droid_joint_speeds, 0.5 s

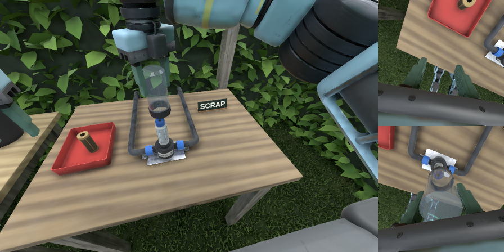R joints 142 5 -88 65 110 -104 -151, 534 -2 282, 0 -1 -100, 56 -83 1, 58. L joints 140 55 -86 106 108 -107 -111, 461 290 246, 0 0 -100, 26 -97 0, 52. Torso joints 384. Base. Camera 202 -17 451, 70 -15 -69, -21 -98 0

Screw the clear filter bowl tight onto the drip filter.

[-0.04, 0.00, 0.00, 0.05, -0.02, 0.04, -0.06, 0.57, -0.01, 0.01, 0.01, 0.00, -0.01, 0.00, 0.00, 0.53, 0.000, 0.000, 0.000, 0.000]
